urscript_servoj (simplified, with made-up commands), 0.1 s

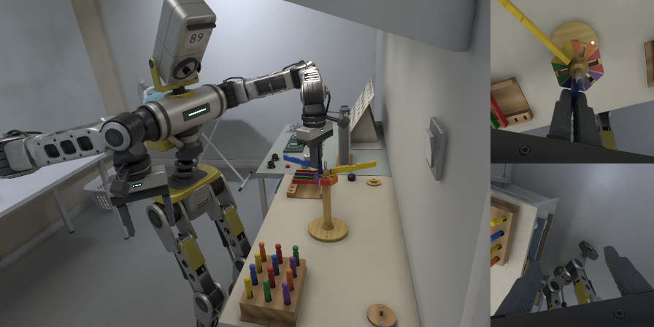R joints -39 101 50 112 -78 97 66, 360 -385 269, 0 -1 -100, -58 -82 0, 74. L joints 101 27 -97 87 99 -89 -129, 486 102 228, 1 0 -100, -13 -99 0, 5. Torso joints 437. Base. Camera 910 -649 628, -63 66 -40, 76 64 -13
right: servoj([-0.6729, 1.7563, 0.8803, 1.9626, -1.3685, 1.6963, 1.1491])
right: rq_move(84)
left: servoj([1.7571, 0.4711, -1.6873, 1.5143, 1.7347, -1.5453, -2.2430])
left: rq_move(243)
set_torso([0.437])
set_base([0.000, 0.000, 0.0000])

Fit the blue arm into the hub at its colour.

left: servoj([1.7474, 0.4717, -1.6900, 1.5163, 1.7268, -1.5375, -2.2413])
left: rq_move(255)
set_base([0.000, 0.000, -0.0002])
